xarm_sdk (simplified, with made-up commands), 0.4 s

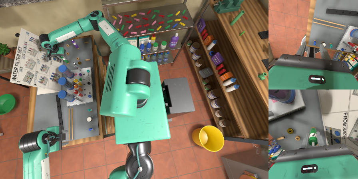R 611 -502 979, 0 -1 -100, 100 -6 0, 25. L 466 118 1130, 0 0 -100, 11 -99 0, 50. Base. Camera 73 113 1836, -2 -31 -95, -99 10 -1
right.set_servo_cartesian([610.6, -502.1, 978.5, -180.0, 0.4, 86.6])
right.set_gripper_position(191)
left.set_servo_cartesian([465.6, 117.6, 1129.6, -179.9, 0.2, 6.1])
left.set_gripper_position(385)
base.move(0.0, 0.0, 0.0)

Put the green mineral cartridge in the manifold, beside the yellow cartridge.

right.set_servo_cartesian([595.2, -492.3, 1045.2, -179.9, 0.4, 86.6])
right.set_gripper_position(91)
left.set_servo_cartesian([465.2, 117.8, 1129.8, -180.0, 0.2, 6.1])
